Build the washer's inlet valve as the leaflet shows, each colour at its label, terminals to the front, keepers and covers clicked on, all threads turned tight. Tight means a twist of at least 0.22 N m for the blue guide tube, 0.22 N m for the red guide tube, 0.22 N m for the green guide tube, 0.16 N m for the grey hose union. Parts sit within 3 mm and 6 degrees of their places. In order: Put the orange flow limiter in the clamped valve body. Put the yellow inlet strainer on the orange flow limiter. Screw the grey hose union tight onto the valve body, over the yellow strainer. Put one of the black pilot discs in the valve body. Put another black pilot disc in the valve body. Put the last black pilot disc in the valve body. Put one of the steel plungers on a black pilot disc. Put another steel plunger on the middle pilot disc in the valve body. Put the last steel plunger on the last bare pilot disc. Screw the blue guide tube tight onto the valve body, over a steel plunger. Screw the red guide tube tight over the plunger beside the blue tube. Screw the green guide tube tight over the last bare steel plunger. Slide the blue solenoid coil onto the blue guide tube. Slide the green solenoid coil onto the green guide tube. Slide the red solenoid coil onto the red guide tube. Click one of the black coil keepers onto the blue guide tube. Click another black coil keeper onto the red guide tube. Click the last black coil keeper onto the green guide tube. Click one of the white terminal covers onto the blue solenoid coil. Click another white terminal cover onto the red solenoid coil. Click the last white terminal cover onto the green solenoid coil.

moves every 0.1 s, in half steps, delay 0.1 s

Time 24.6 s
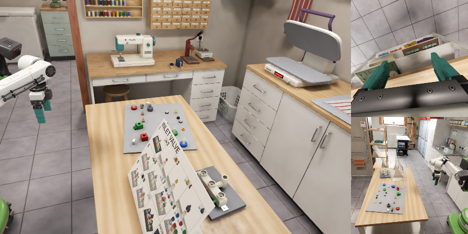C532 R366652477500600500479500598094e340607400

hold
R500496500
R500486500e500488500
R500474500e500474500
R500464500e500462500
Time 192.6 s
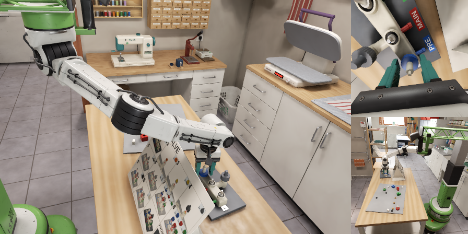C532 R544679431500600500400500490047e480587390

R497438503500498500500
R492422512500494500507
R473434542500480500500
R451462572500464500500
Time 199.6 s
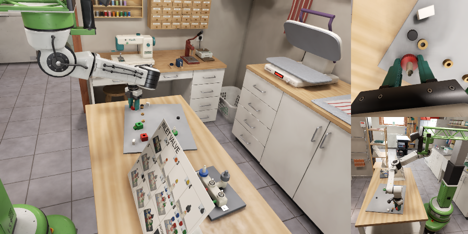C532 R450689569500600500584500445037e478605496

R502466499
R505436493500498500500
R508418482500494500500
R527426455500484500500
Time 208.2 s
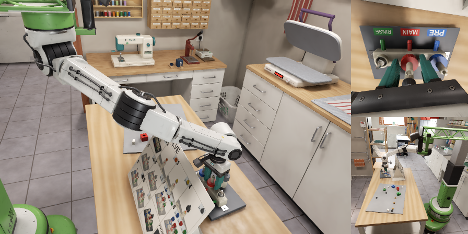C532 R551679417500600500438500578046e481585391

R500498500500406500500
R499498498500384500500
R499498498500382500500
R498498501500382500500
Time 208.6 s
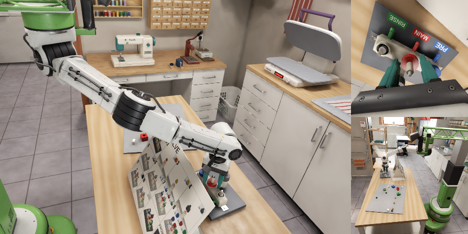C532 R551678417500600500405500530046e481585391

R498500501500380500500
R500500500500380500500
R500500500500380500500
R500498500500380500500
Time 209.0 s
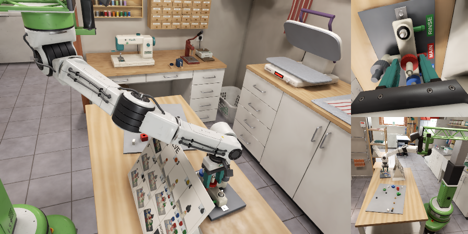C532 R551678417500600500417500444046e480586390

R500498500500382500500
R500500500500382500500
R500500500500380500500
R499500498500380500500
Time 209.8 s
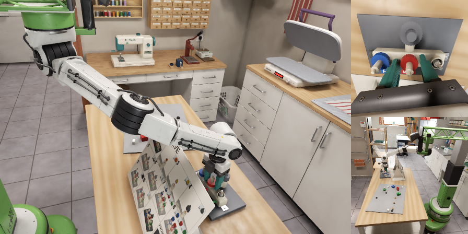C532 R551678417500600500572500431046e480587390

R500498500500380500500
R500500500500380500500
R500500500500382500500
R500500500500382500500
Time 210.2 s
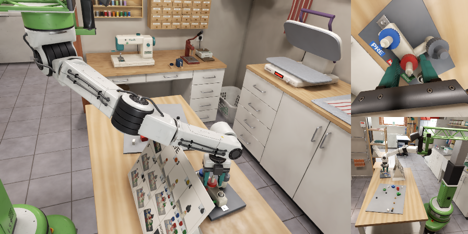C532 R551678417500600500599500514046e479588390

R500500500501388502460
R500500500501430502460
R498498501500476500460
hold
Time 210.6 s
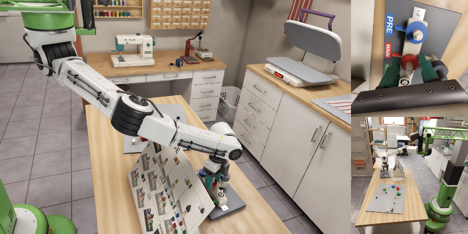C532 R551678417500600500563500577046e479588390

R500500500500500500460
R500500500500500500490
R500500500500508500490
R500500500500550500490
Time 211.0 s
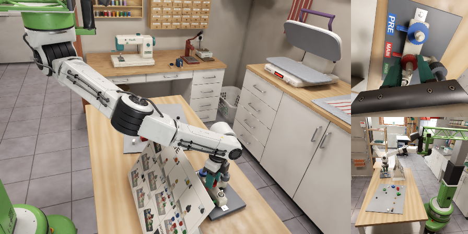C532 R551678417500600500562500578036e479588390

R500500500500594500500
R500500500500616500500
R500500500499620498500
R500500500499620498500
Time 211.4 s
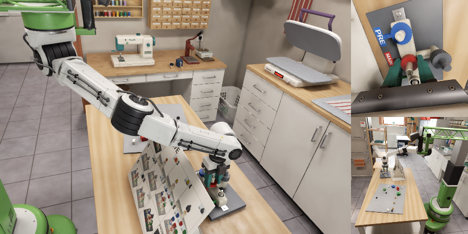C532 R551678417500600500591500541036e479588390

R500500500500618500500
R500500500500618500500
R500500500499620498500
R500500500500620500500
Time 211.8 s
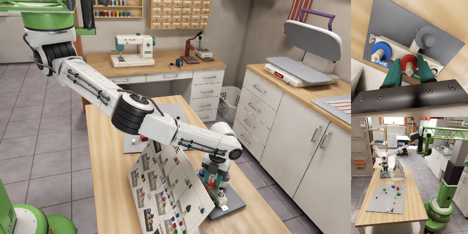C532 R551678417500600500584500445036e480587390

R500500500500620500500
R500500500499620498500
R500500500499620498500
R500500500500618500500e500504500
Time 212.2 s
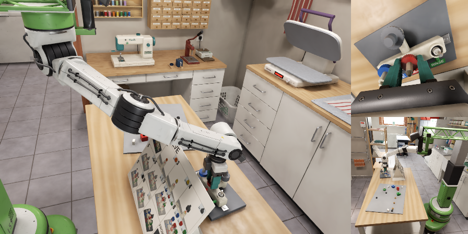C532 R551678417500600500509500400036e480586390

R500500500500618500500
R500500500500620500500
R500500500500620500500
R500500500500620500500
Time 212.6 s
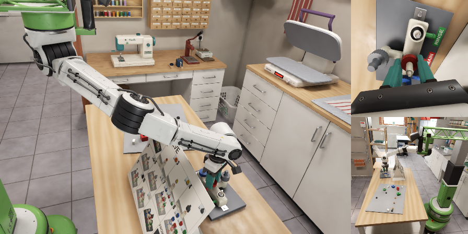C532 R551678417500600500428500431036e480586390

R500500500500620500500
R500500500500620500500
R500500500500620500500
R500500500500620500500
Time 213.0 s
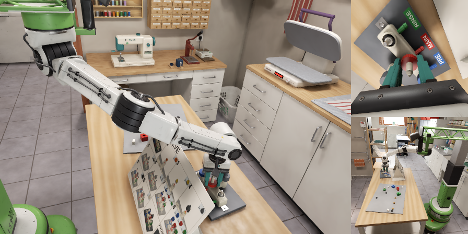C532 R551678417500600500401500513036e480586390

R500500500500610500500
R500500500500568500500
R500500500500526500500
hold
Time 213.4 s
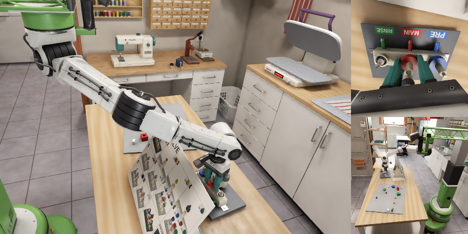C532 R551679417500600500436500576036e481585390

hold
R500500500500498500510
hold
R500500500500500500500
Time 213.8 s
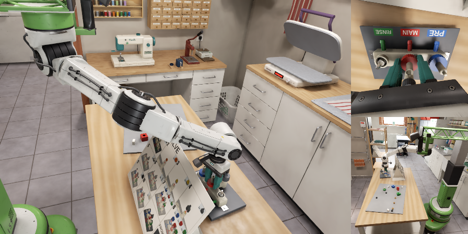C532 R551679417500600500437500578036e481585390

hold
hold
hold
R500498500500492500500
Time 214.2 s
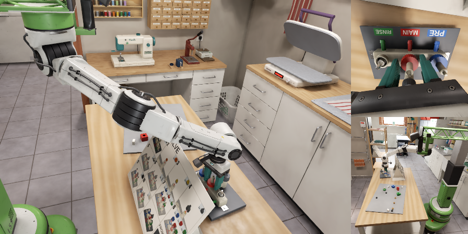C532 R551679417500600500437500578046e481585391

R500498500500450500500
R500500500500406500500
R500500500500386500500
R500498500500380500500
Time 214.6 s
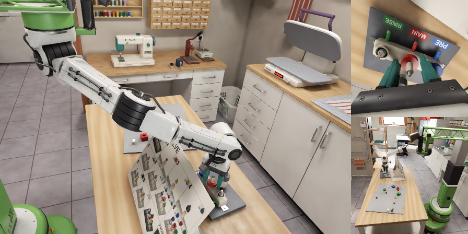C532 R551679417500600500409500541046e480585391

R500498500500380500500
R498500501500380500500
R500500500500380500500
R500500500500382500500
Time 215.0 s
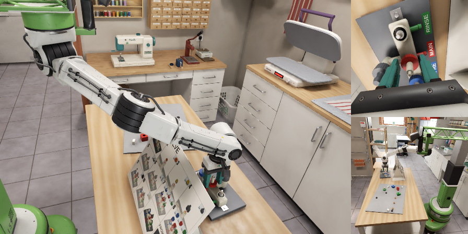C532 R551679417500600500411500454046e480586390

R500500500500382500500
R498500501500380500500
R500498500500380500500
R499498498500382500500
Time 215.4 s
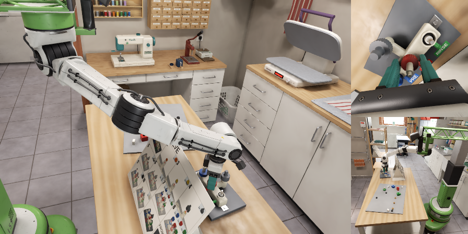C532 R551679417500600500470500405046e480587390

R499500498500382500500
R500500500500380500500
R500500500500380500500
R500498500500380500500
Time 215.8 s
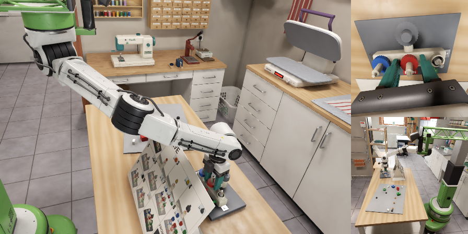C532 R551679417500600500565500424046e480587390

R500498500500382500500
R500500500500382500500
R498500501500380500500
R500498500500380500500
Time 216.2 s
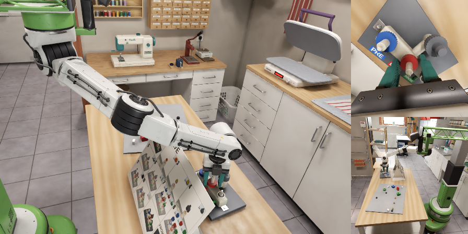C532 R551679417500600500600500503046e479588390

R500498500500380500500
R500500500498390501460
R498500501498430501460
R498500501501474502460
